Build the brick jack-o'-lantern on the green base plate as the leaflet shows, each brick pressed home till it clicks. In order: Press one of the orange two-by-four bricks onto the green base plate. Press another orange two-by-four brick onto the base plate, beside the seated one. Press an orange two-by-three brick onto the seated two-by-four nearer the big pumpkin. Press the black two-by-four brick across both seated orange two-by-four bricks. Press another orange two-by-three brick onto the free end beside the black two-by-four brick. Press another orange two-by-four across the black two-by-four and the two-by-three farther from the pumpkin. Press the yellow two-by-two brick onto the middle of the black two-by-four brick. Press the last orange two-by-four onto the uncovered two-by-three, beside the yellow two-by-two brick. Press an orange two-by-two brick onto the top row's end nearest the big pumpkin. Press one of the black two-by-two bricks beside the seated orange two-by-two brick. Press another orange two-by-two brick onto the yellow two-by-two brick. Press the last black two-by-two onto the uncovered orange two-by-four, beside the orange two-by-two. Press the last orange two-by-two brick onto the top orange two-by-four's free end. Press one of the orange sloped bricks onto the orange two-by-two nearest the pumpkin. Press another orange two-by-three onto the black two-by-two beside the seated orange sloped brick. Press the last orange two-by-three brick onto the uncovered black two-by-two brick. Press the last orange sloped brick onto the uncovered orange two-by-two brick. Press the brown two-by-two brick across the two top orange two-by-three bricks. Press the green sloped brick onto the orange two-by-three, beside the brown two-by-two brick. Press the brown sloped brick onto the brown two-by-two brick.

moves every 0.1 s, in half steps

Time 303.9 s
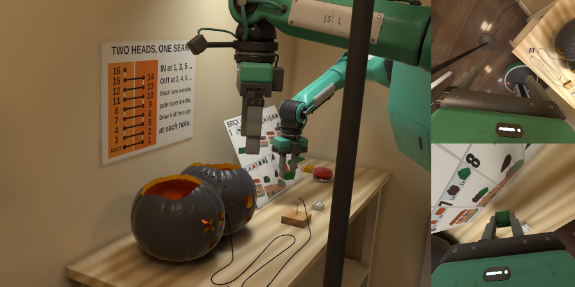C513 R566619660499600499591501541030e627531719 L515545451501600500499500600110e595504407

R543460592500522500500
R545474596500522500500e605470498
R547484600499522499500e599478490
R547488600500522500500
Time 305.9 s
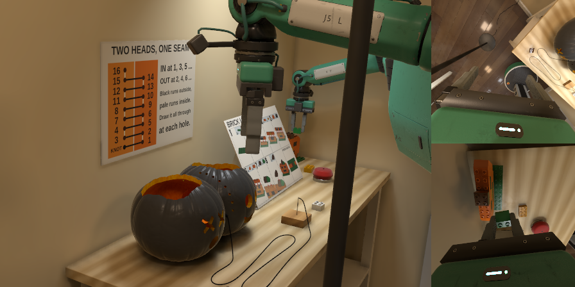C513 R590606775498600497592500460030e659522717 L515545451501600500499500600110e595504407

R497494598503522500500
R497498586503522500500
R498506564503520500500
R499512543501518499500
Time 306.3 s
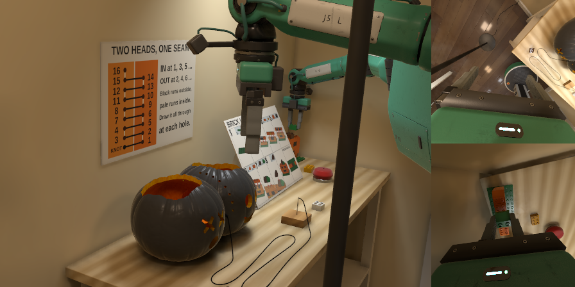C513 R589607792498600498584501446030e642526719 L515545451501600500499500600110e595504407

R501508520500512500500
R502500504
hold
hold
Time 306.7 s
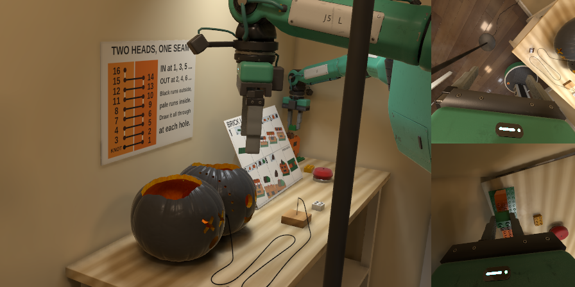C513 R589607794498600498582501443030e638527719 L515545451501600500499500600110e595504407

hold
hold
hold
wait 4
R501496496
